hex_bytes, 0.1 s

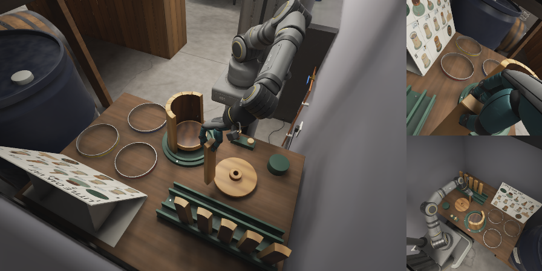R 28 526 381, -9 96 -26, -77 10 64, 13, tips 12 27 104, 20 52 105, 5 52 105. Base. Camera 1557, 1 78 63, 100 -2 0

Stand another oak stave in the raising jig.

8628D580878A82699FFED800800800800800800800800800800800800
